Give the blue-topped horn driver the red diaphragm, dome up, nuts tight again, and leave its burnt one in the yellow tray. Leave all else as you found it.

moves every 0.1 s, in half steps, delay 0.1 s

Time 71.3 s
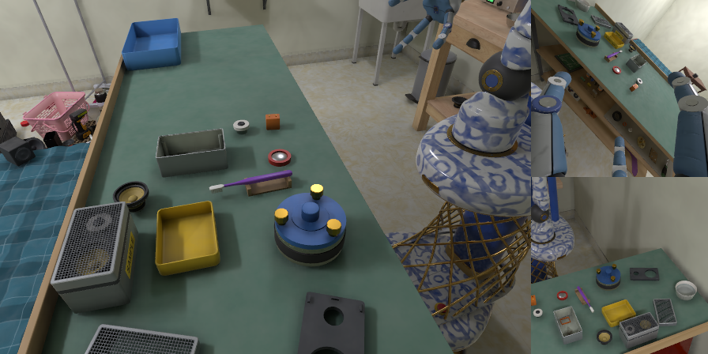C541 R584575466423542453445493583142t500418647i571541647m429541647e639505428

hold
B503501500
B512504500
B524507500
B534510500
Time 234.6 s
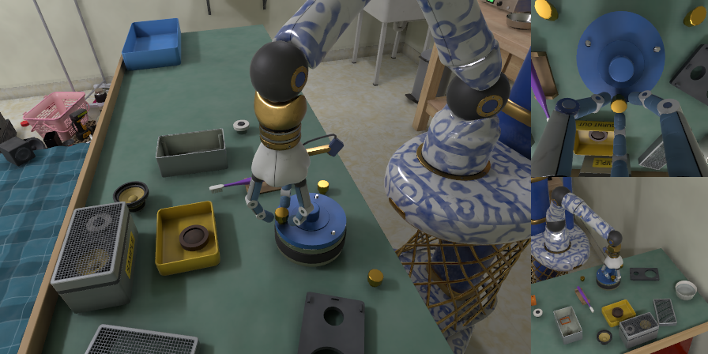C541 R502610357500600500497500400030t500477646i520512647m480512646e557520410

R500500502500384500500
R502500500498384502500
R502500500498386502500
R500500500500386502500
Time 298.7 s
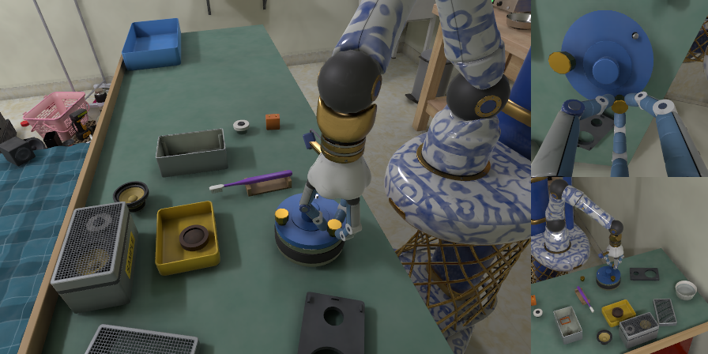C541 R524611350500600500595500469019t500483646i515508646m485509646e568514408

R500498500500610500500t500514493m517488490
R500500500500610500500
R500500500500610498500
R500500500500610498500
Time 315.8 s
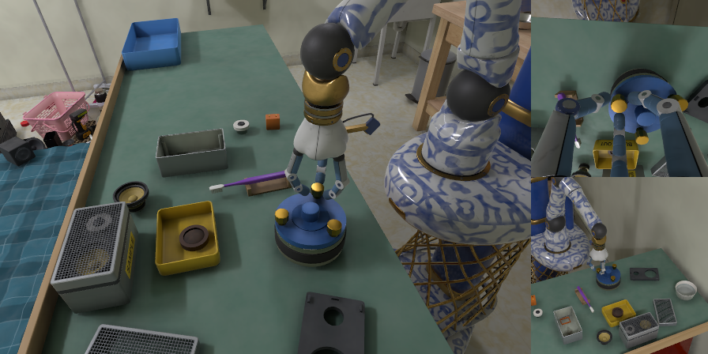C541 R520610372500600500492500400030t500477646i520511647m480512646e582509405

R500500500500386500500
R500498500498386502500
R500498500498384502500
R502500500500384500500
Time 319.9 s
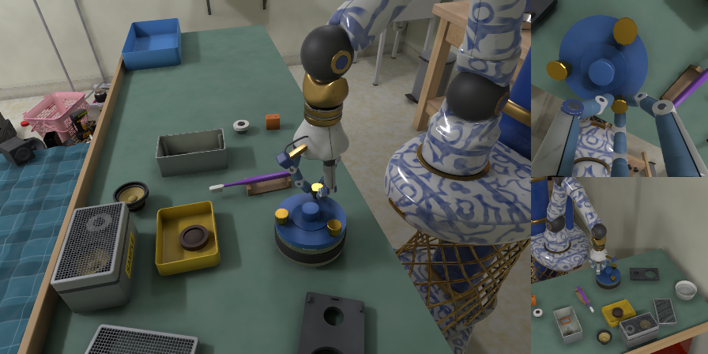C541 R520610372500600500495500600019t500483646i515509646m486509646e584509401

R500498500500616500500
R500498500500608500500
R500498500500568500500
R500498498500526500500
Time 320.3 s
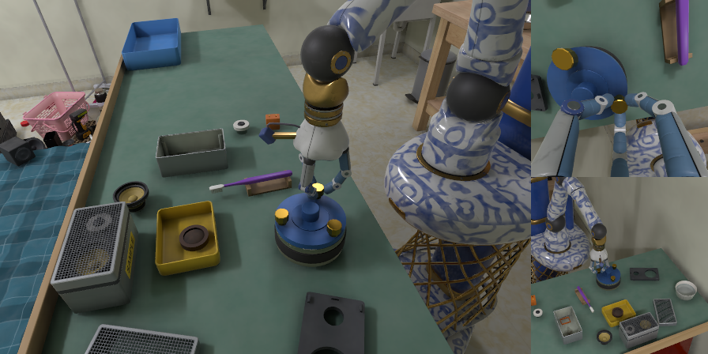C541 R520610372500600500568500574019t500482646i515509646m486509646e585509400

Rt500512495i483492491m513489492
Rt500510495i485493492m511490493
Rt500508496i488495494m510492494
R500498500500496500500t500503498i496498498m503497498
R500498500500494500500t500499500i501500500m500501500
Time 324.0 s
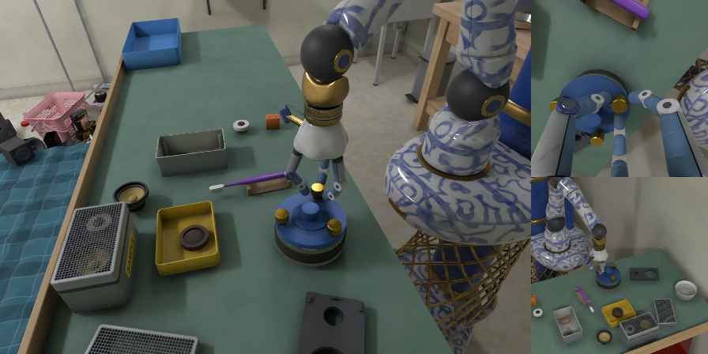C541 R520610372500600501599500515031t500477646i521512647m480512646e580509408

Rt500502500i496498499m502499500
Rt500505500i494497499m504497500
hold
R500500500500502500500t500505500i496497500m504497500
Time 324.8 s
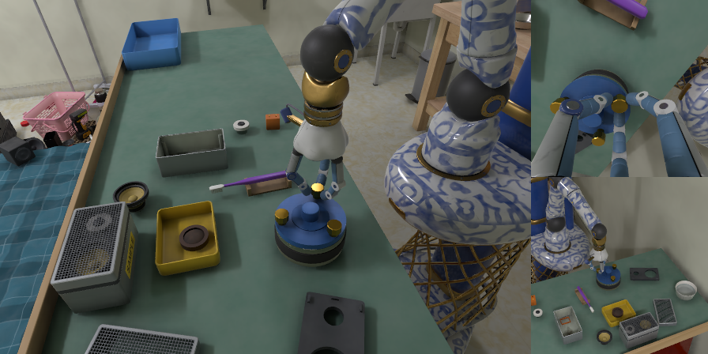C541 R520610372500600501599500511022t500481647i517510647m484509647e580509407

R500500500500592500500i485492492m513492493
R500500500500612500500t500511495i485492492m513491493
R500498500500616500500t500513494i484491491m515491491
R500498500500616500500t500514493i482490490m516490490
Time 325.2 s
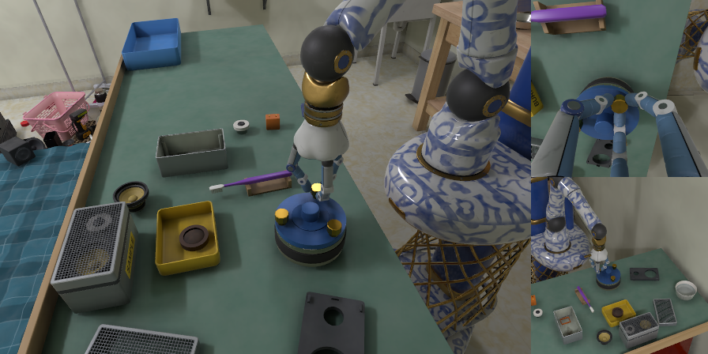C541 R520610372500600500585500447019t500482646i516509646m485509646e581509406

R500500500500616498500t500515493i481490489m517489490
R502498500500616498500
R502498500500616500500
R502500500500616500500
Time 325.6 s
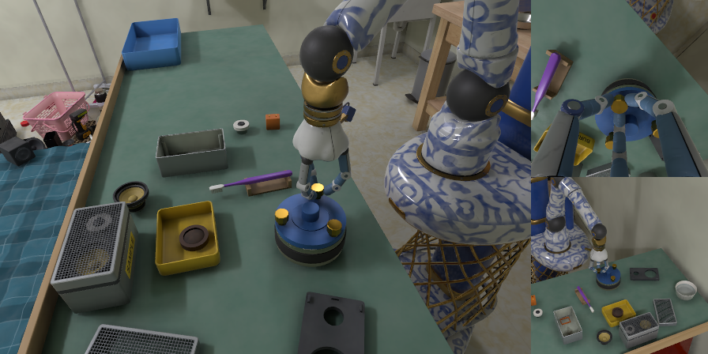C541 R520610372500600500515500401019t500482646i515509646m485508646e582509405

R500500500500616500500
R500498500500616498500
R502498500500616500500
R502500500500616500500
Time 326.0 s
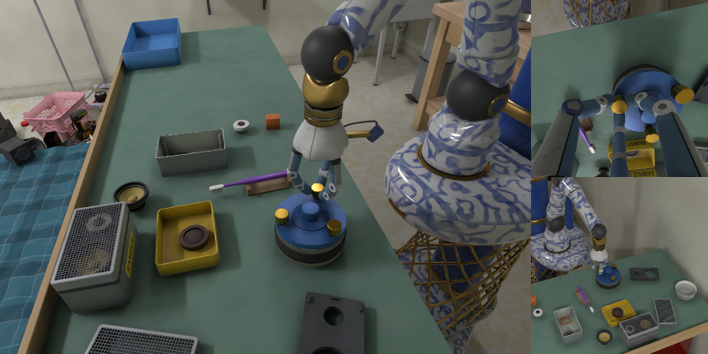C541 R520610372500600500435500424019t500483646i515509646m485508646e582509404

R502500500500618500500
R500500500498618500500
R500500500498616500500
R500500500500616498500
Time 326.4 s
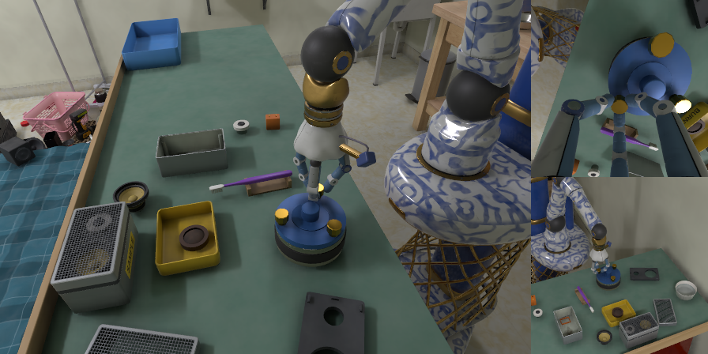C541 R520611372500600500400500501019t500483646i515509646m485508646e583508403

R500500498500616498500
R500500498500616500500
R500500500500616500500
R500500500500618500500
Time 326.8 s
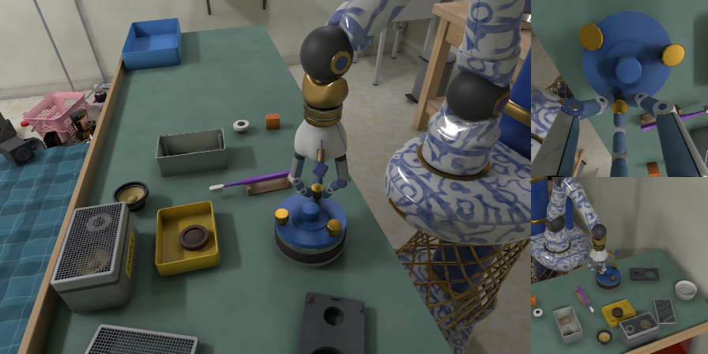C541 R520611372500600500435500576019t500483646i515509646m485508646e583509401

R500500500500618500500
R500500500500616500500
R500500500500614500500
R500500498500616500500
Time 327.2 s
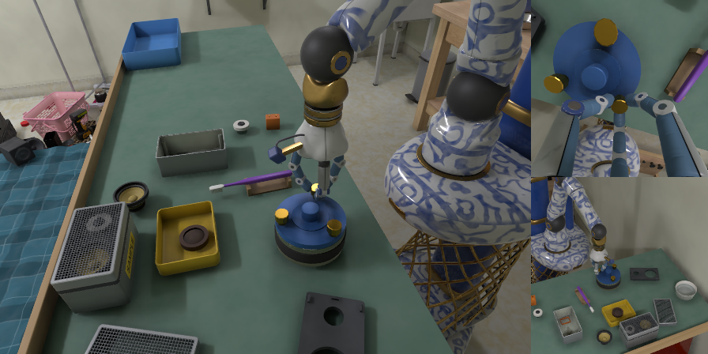C541 R520611372500600500516500599019t500483646i515509646m485508646e584509400

R500500500500608500500
R500500500500568500500
R500500500500526500500
Rt500512494i485490491m515491491
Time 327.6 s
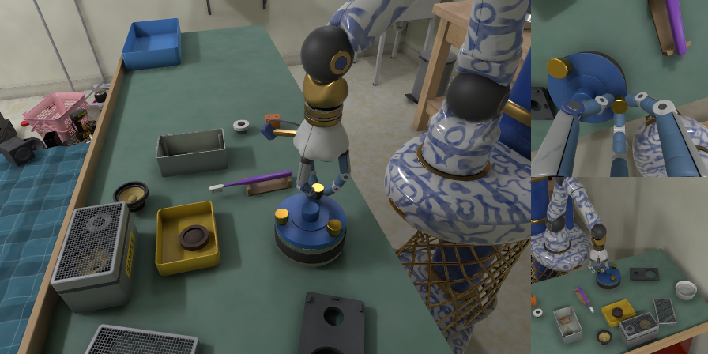C541 R520611372500600500571500570019t500483646i515509646m485508646e585509400

Rt500509495i488492493m512492493
Rt500507497i491494495m509494495
R500498500500498500500t500503499i497498499m503498499
R500496500500494500500t500501500i500501500m500501500
R500496500500486500500t500499500i501501500m499501500
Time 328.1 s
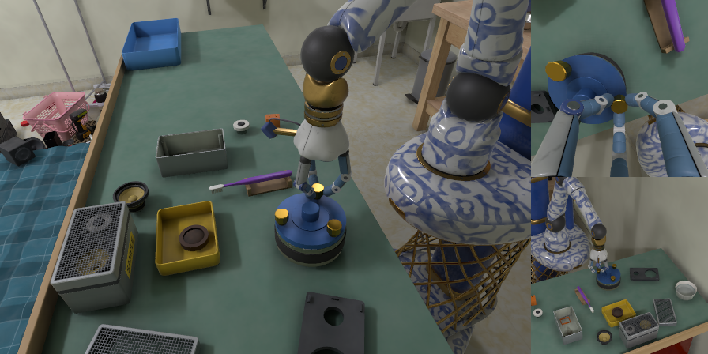C541 R520611372500600500571500571020t500482647i516509647m484509647e585509400

R500496500500474500500t500499500m499501500
R500496500500440500500t500498499i502501499m498501499
R500498500500406500500t500497499i503501499m497502499
R500498500500388500500m498501500
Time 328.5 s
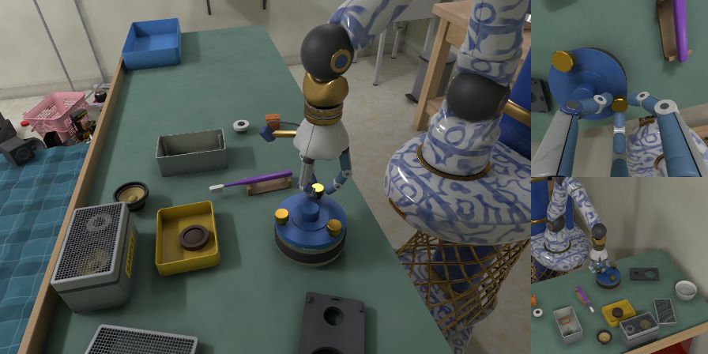C541 R520610372500600500544500590025t500480646i517511646m482510646e584509400

R500500500500384500500i502501500m498501500
R500500500500384502500t500499501
R500500500500386502500i501500501
R502498500500386500500
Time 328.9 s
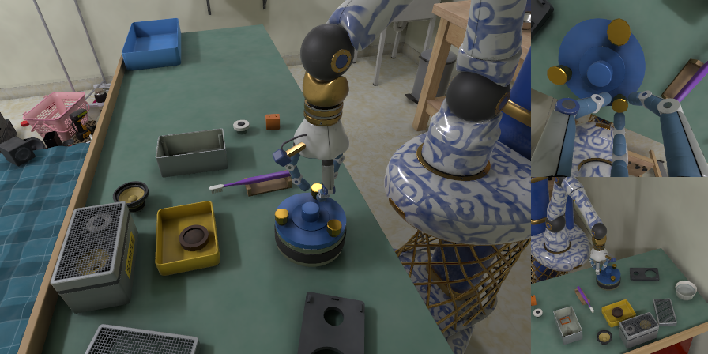C541 R520610372500600500461500592030t500477646i520512646m480511646e584508402

R500500500500386500500
R500500500500386500500
R500500500500384500500
R500500500500384500500
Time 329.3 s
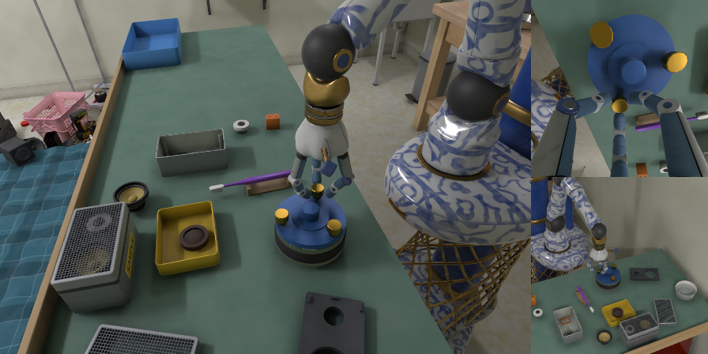C541 R520610372500600500405500532030t500477647i520512647m480511646e583508403

R500500500500386500500
R500500500500386500500
R500498500500384500500
R500498500500384500500
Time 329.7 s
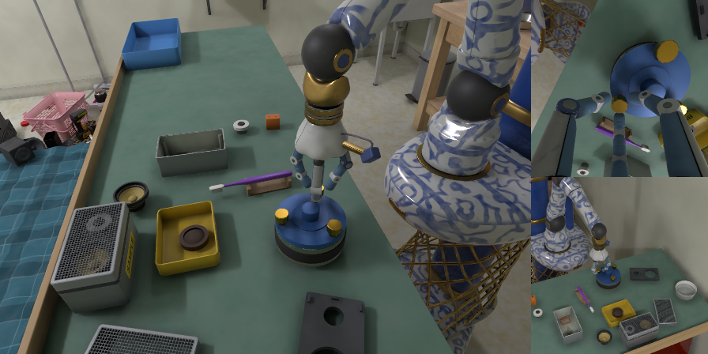C541 R520610372500600500414500449030t500477647i520512647m480511646e583508404

R500500500500386500500
R500500500500386500500
R500500502500386500500
R500500500500384500500
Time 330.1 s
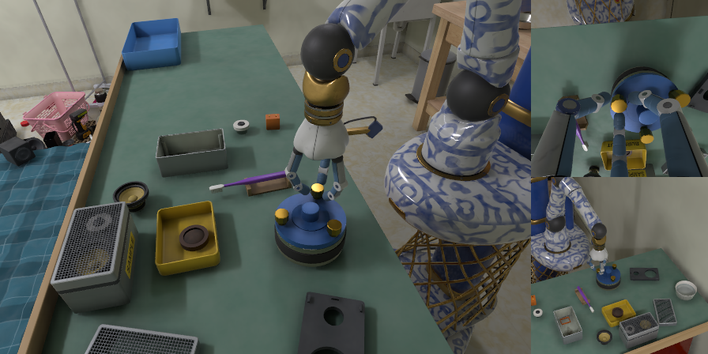C541 R520610372500600500481500402030t500477647i520512647m480511646e582508405

R500500500500384500500
R500500500500386502500
R500500500500386502500
R500500500500384500500
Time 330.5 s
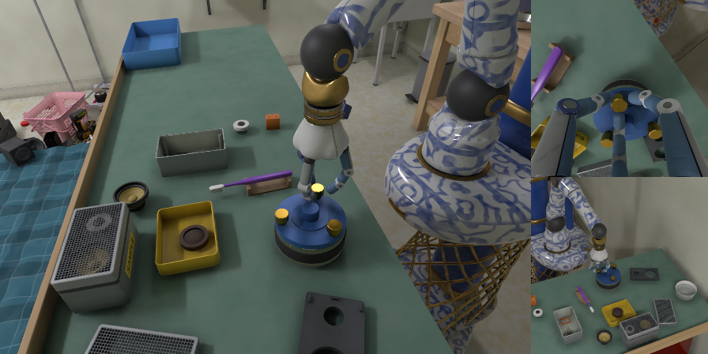C541 R520610372500600500562500422030t500477647i520512647m480511646e582509406

R500502500500386500500
R500502500498386500500e500500500
R502504500498392500500
R500502500500432502500
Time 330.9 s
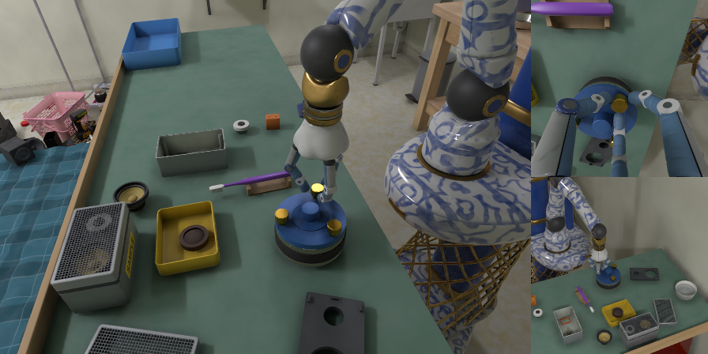C541 R520610372501600500600499494030t500477647i520512647m480511646e581509407

R500500502500476502500
R500500500500496500500
hold
Rt500503500i497499500m501499501
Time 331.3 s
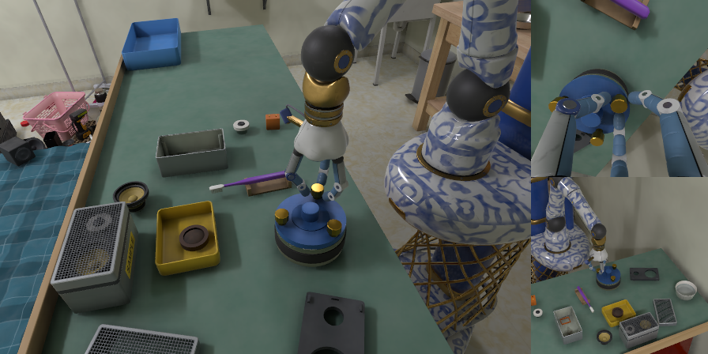C541 R520611372500600500599500515030t500477647i520512647m480511646e581509407

Rt500505500i495497500m503498501
R500498500500502500500t500505500m504498501
Rt500506500i495497500m505498500
R500500500500504500500t500500499i499500499m506497499
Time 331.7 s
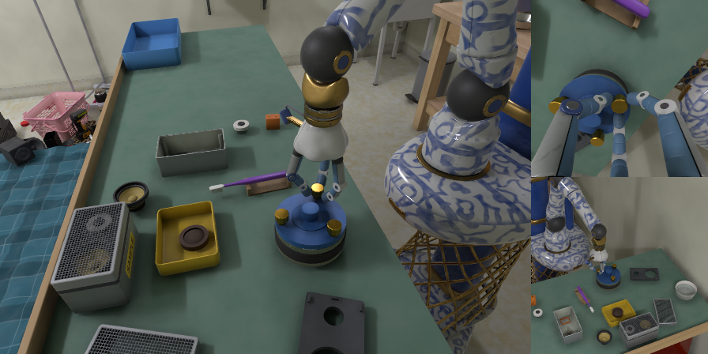C541 R520611372500600500599500514023t500481647i517510647m483510647e581509407

R500500500500506500500m506497499
R500500500500514500500t500506498i493496497m505497498
R500500502500552500500t500512496i486492494m511493494
R500500502500592500500t500514495i484490492m513492492
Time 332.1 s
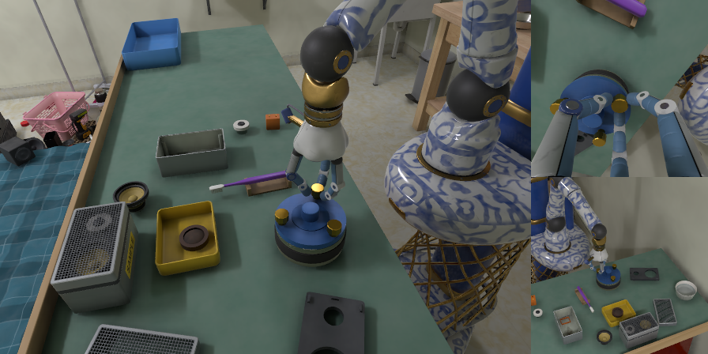C541 R520611372500600500600500504021t500481647i517510647m485509647e581509406

R500500500500612500500t500514494i484490491m514491491
R500500500500616498500t500515493i483489490m516490490
R502500500500616498500t500516492i481488489m518489489
R502500500500616498500t500517492i481487488m519488488
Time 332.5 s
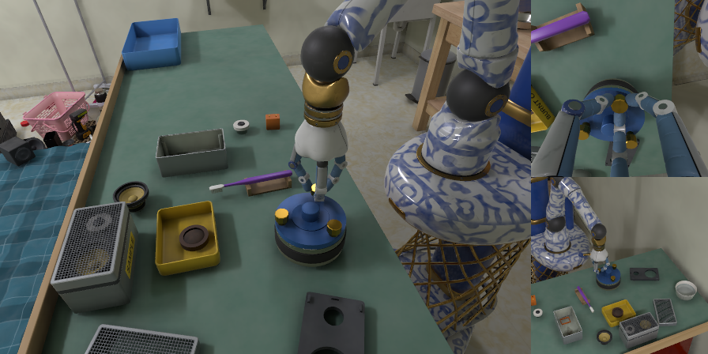C541 R520611372500600500572500430019t500482647i516510647m486508647e582509405

R502500500500618500500
R502500500500616498500i481487489m519489488
R502500500500616498500
R502500500500616498500
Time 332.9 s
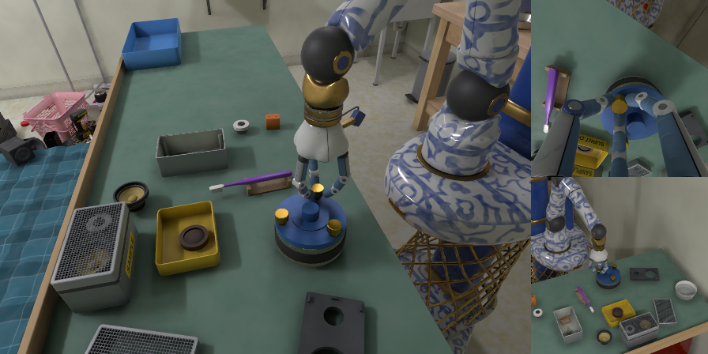C541 R520611372500600500493500400019t500482647i515509647m485508647e582509404

R502500500500616500500
R502500500500616500500
R502500498500616500500
R502500498500616498500
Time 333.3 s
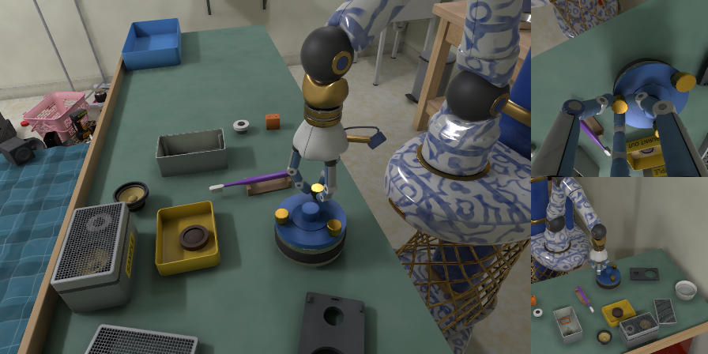C541 R520611372500600500420500440019t500483647i515510647m485509647e583509403

R502500498500616498500
R500500498500616500500
R500500498500618500500
R500500498500616500500t500516492i482486488m519488488
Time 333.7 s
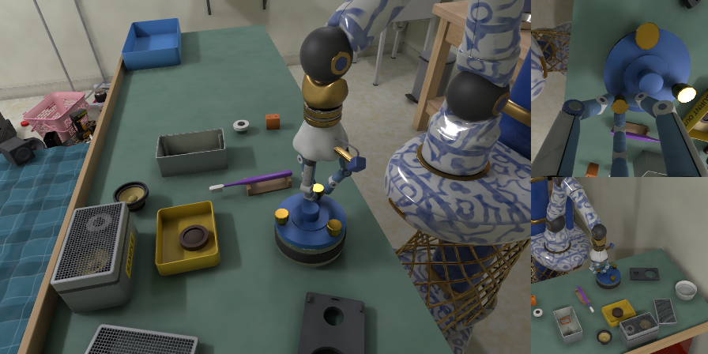C541 R520611372500600500402500522019t500483647i515510647m485509647e583509402

R500500498500616500500
R500500498500616500500
R500500498500616500500
R500500500500616500500
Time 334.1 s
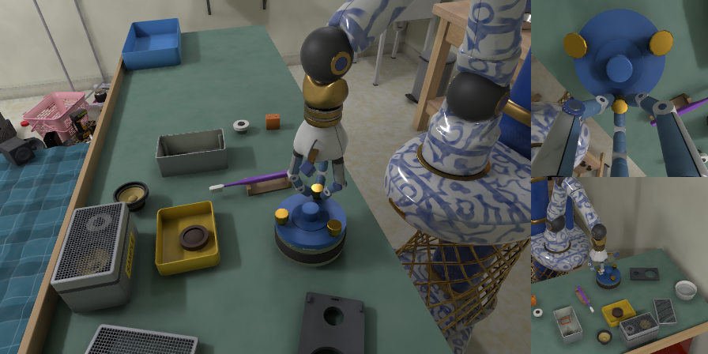C541 R520611372500600500453500588019t500483647i515510647m485509647e584509400

R500500500500616500500
R500500498500616500500
R500500500500618500500
R500500500500610500500
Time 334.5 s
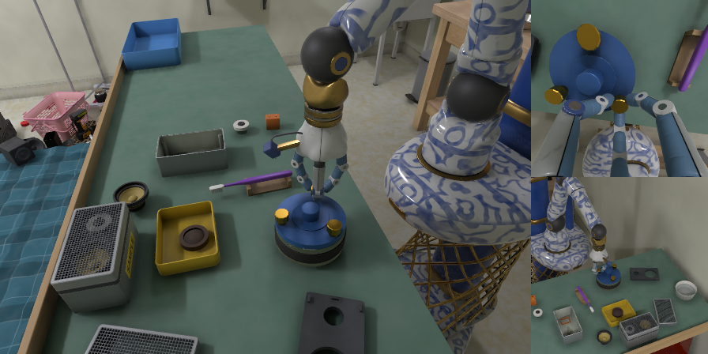C541 R520611372500600500537500593019t500483647i515509647m486509647e585509399

R500500500500568500500
R500500500500526500500
hold
hold
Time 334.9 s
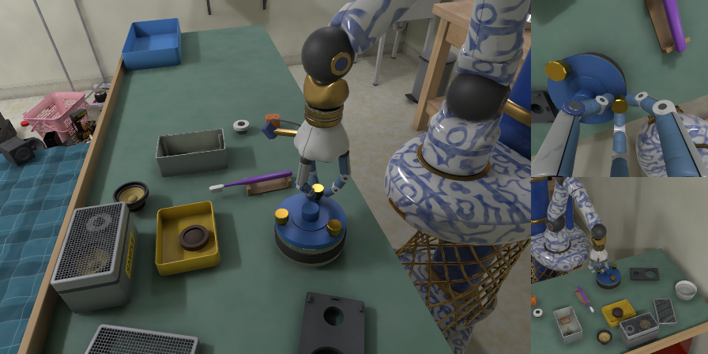C541 R520611372500600500572500570019t500483647i515509647m486508647e585509399

R500498500500498500500t500512495i486489492m514491492
R500496500500494500500t500504499i495496498m505497498
R500494500500486500500t500499500i501500500m499500500
R498492500500474500500i501501500m499501500
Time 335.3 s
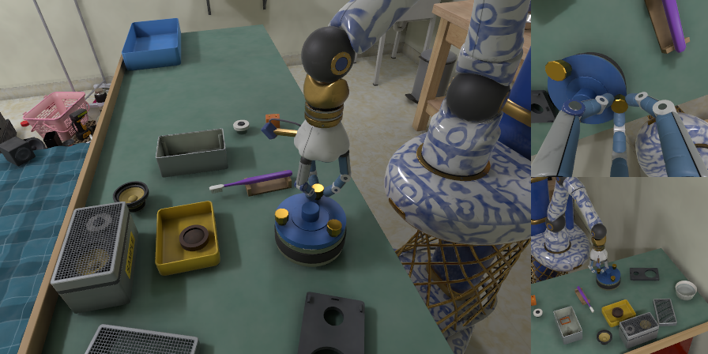C541 R520611372500600500569500572020t500482647i516510647m485508647e585509399

R500494500500440500500t500499499i501501499m499501499
R500498500500406500500t500498499i502501499m499501499
R500500500500388500500t500495499i504502499m496503499
R500500500500384500500t500496500i504501500
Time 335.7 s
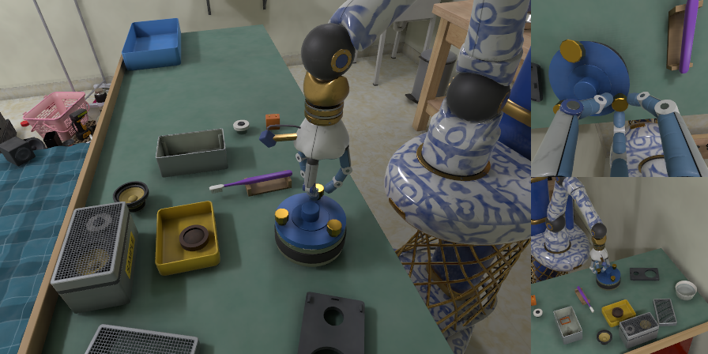C541 R520610372500600500524500597025t500480647i518511647m483510647e585509400

R500500502500386500500i502500500m497502500
R500500502500386500500
R500500500500384500500
R500500500500384500500
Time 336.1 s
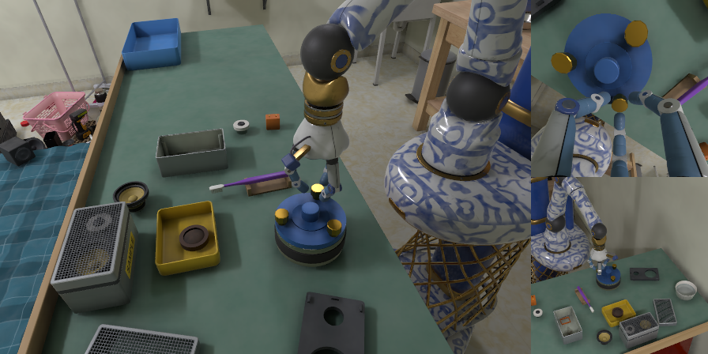C541 R520610372500600500443500582032t500476647i521512646m480512646e584509401

R500498500500386500500
R500498500500386500500
R500500500500384500500
R500500500500384500500
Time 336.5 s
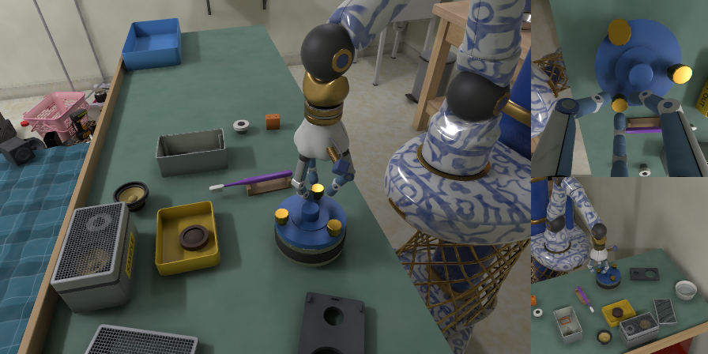C541 R520610372500600501401500511032t500476647i521512646m480512646e583508402

R500500500500386500500
R500500500498386500500
R500500500500386500500
R500500500500384500500
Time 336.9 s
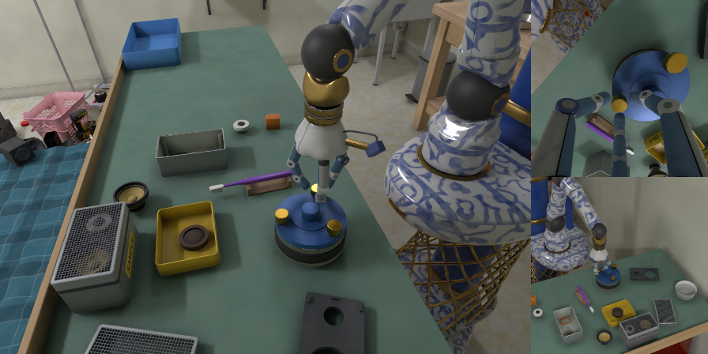C541 R520610372500600500426500432032t500476647i521512646m480512646e583508404

R500500500500386500500
R500500500500386500500
R500498500500384500500
R500498500500384502500
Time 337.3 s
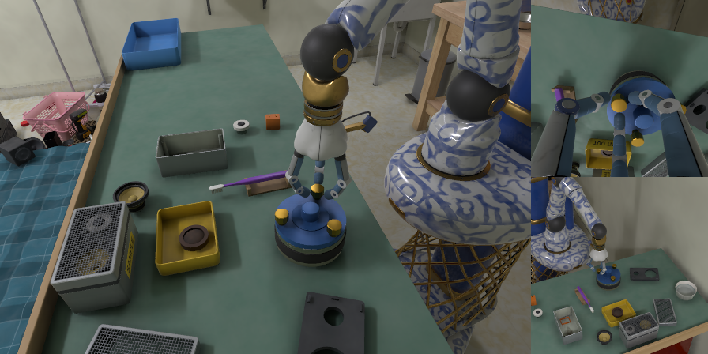C541 R520610372500600500503500400032t500476647i521512646m480512646e582509405

R500500500500386502500
R502500500500386500500
R500500500500384500500
R500502500500384500500
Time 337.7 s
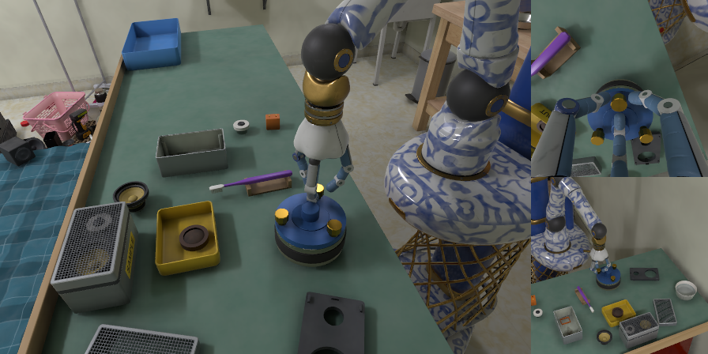C541 R520610372500600500577500436032t500476647i521512646m480512646e582509406

R500504500500386500500
R500506500500392502500
R500504502498432502500
hold
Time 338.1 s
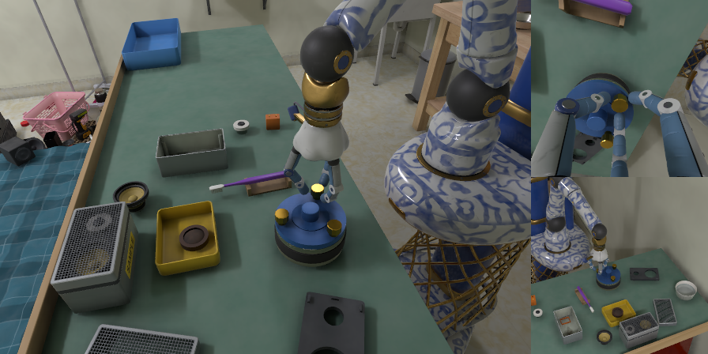C541 R520611372500600500599500511032t500476647i521512646m480512646e581509407

R500500500500496500500
hold
Rt500503500i498499500m502499500
R500498500500502500500t500505500i496498500m504498500
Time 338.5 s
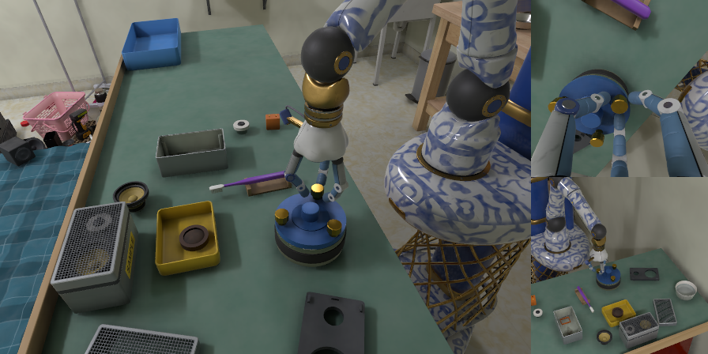C541 R520611372500600500599500515031t500476647i521512646m480512646e581509407

Rt500505500i496498500
R500500500500502500500t500505500i496498500m504498500
R500500500500504500500t500501500i496498500m504498500
R500500500500506500500i500500499m504497500
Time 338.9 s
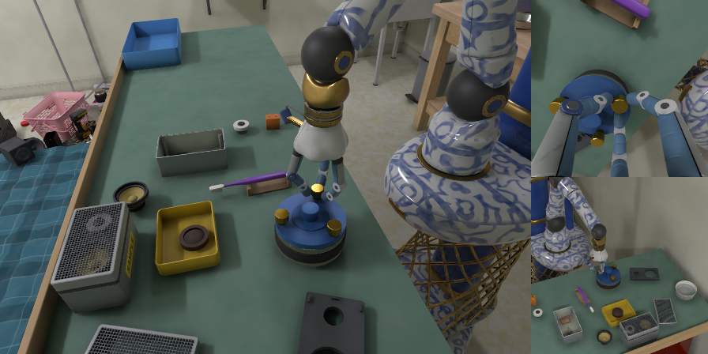C541 R520611372500600500599500514023t500481647i517510647m483510646e581509407

R500500500500514500500t500504498i496498498m503498498
R500500500500548498500t500511496i489494495m509494495
R500500500500586498500t500513495i485492493m512492493
R500500500500606500500t500513495i485492493m512492493
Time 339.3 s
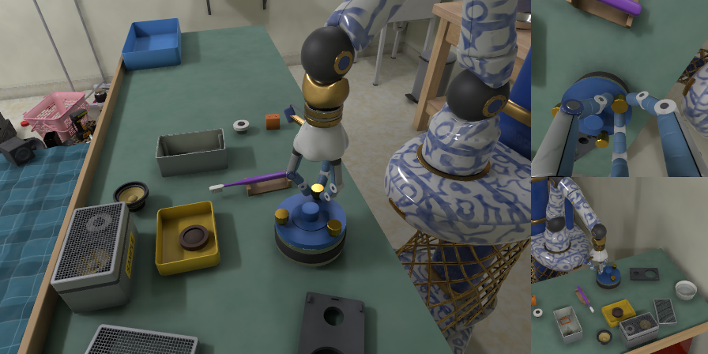C541 R520611372500600500599500488020t500482647i516509646m485509646e581509406

R502500500500610500500t500514493i484491491m514490491
R502500500500612498500t500515492i482490490m516490490
R502500500500610498500t500516492m516489490
R502500500500610500500
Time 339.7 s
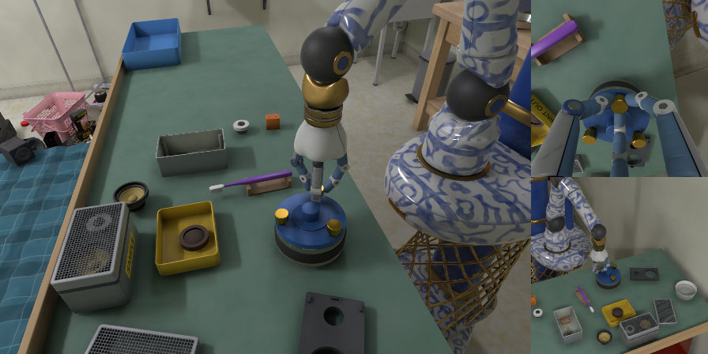C541 R520611372500600500559500419019t500483646i515509646m486509646e581509405

R502500500500610500500
R502500500500610498500
R502500500500610498500
R502500498500610498500
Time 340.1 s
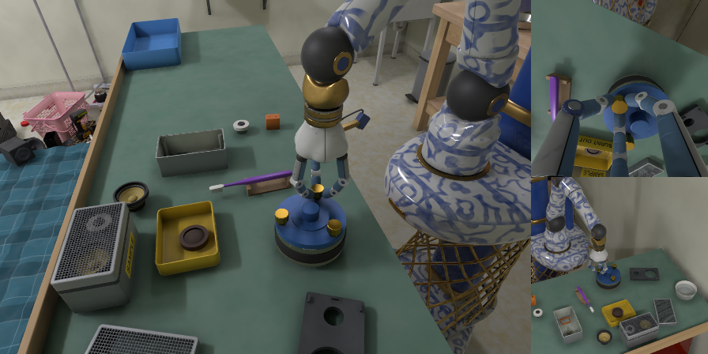C541 R520611372500600500482500402019t500483646i515509646m485509646e582509404

R502500498500602500500
R500500498500564500500
R500500498500524500500
hold
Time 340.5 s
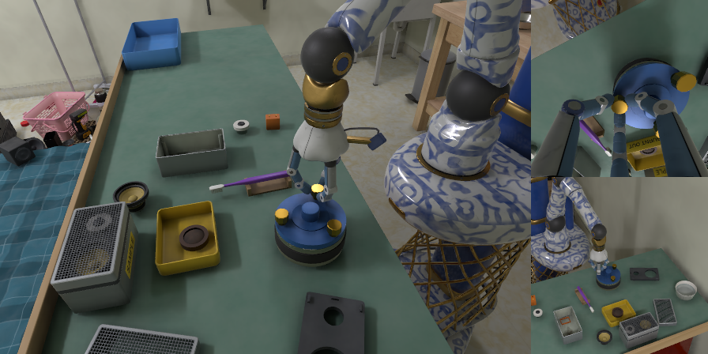C541 R520611372500600500430500428019t500483646i515509646m485509646e582509403

hold
R502500498500522500500t500516492i481489489m518488489
R502500498500546500500t500517491i481488488m519488488
R500500498500556500500i480488488
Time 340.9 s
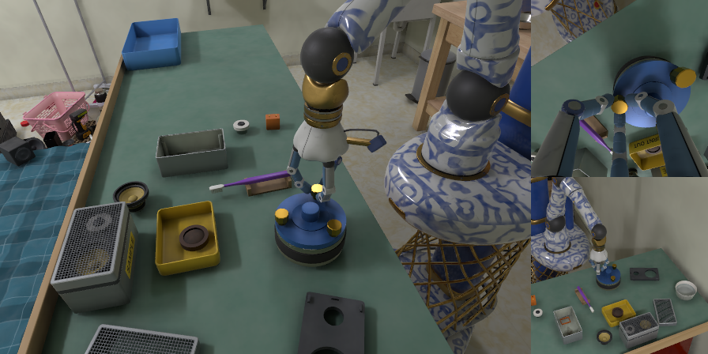C541 R520611372500600501422500437019t500483646i515509646m485509646e583509403

R500500498498558500500
R500500498498558500500
R500500498500556500500
R500500498500556500500
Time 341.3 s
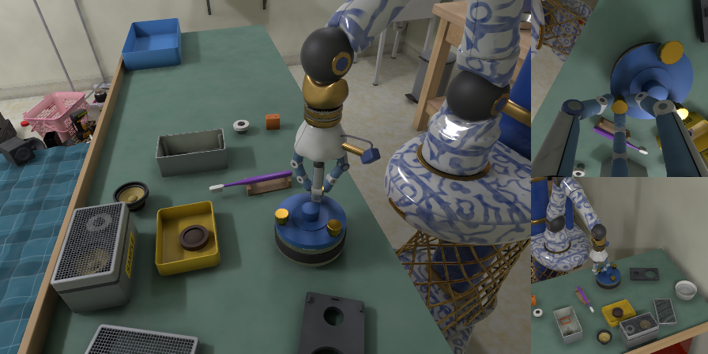C541 R520611372500600500403500475018t500483646i515509646m486509646e583509403

R500500498500558500500
R500500498500558500500
R500500498500558500500
R500500498500556500500
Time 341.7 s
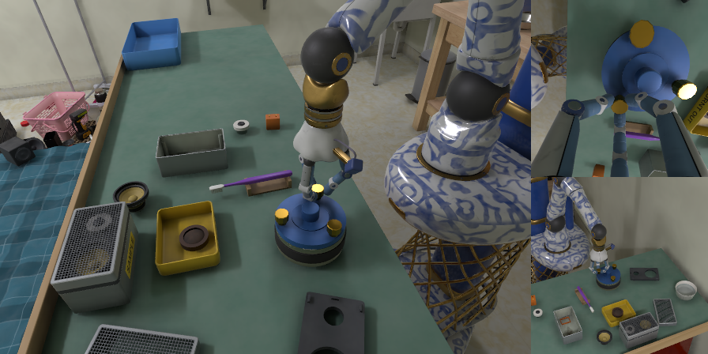C541 R520611372500600500402500518018t500483646i515509646m486509646e583509402

R500500498500556500500
R500500498500558500500
R500500500500558500500
R500500500500558500500
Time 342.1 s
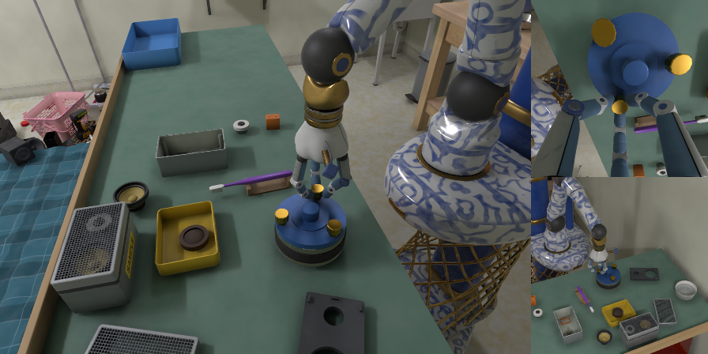C541 R520611372500600500418500557018t500483646i515509646m486509646e583509401

R500500498500556500500
R500500500500556500500m518486488
R500500500500556500500
R500500500500558500500
